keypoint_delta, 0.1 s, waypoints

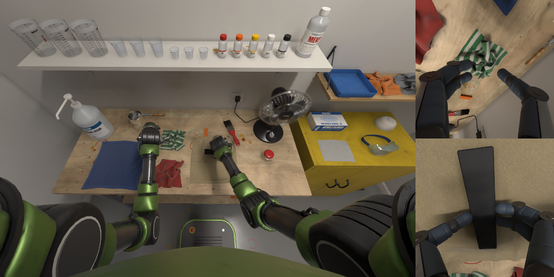R 59 918 464, 0 100 0, -4 0 -100, 32, tips 0 -27 129, 12 22 130, -12 23 130. L -284 775 498, 0 94 34, -50 -29 82, 40, tips 0 29 145, 12 -28 146, -12 -28 146. Base. Head 0 58. Camera 1836, 0 85 53, 100 0 0

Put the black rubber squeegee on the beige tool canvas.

R484500507498499486501499513t500503500i500497499m500498499 L500500499503501497498498504t500500500i500499500m500500500 B500500500 E498500
